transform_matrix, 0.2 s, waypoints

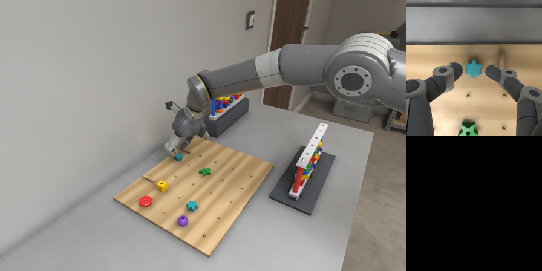R 909 -117 63, 38 -6 -92, -15 -99 0, 34, tips 0 -30 176, 30 124 157, 0 27 178, -30 125 157. Base. Camera 469 536 595, 40 -76 -52, -88 -47 1
matrix: 0.911 -0.154 0.383 0.909 -0.142 -0.988 -0.060 -0.117 0.388 0.001 -0.922 0.063; gripper: 0.034; thumb: 0.000 -0.030 0.176; index: 0.030 0.124 0.157; middle: 0.000 0.027 0.178; ring: -0.030 0.125 0.157
base: 0.000 0.000 0.000

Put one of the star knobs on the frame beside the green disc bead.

matrix: 0.909 -0.167 0.383 0.909 -0.153 -0.986 -0.065 -0.117 0.388 0.000 -0.921 0.040; thumb: 0.000 -0.030 0.175; index: 0.030 0.125 0.157; middle: 0.000 0.028 0.178; ring: -0.030 0.124 0.157
base: 0.000 0.000 -0.001
